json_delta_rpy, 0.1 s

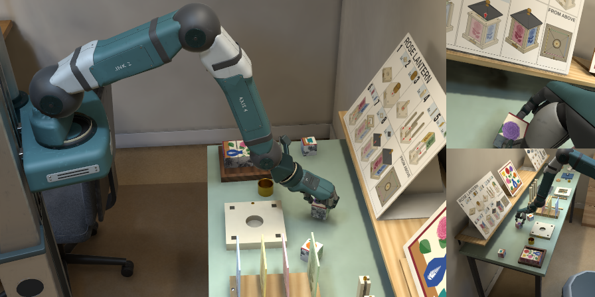R 637 -142 59, 25 27 -93, 73 -68 0, 23, tips 15 20 124, 16 72 125, 7 44 68. Base. Camera 107 -1202 1129, 20 77 -60, 96 -29 -4

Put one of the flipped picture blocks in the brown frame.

{"arm": {"position": {"x": -5.9, "y": 25.0, "z": 6.5}, "rotation": {"roll": -0.6, "pitch": 0.3, "yaw": 2.7}, "grip": 0.08}}
